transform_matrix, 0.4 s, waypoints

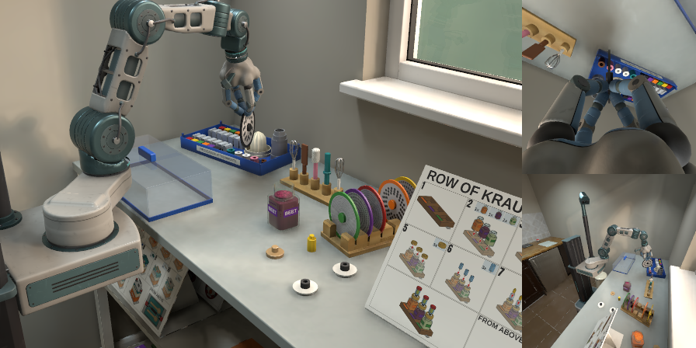R 638 210 210, 24 14 -96, 17 97 19, 8, tips 0 -13 157, 13 0 157, 0 13 157, -13 0 157. Base. Camera -302 -1128 701, 55 74 -39, 80 -60 -1
matrix: -0.956 0.168 0.241 0.638 0.206 0.968 0.142 0.210 -0.209 0.185 -0.960 0.210; gripper: 0.008; thumb: 0.000 -0.013 0.157; index: 0.013 0.000 0.157; middle: 0.000 0.013 0.157; ring: -0.013 0.000 0.157
base: 0.000 0.000 0.000

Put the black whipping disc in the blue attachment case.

matrix: -0.825 0.413 0.386 0.682 0.479 0.873 0.092 0.352 -0.299 0.261 -0.918 0.183; gripper: 0.000; thumb: 0.000 -0.009 0.155; index: 0.007 0.000 0.154; middle: 0.000 0.007 0.153; ring: -0.008 0.000 0.155
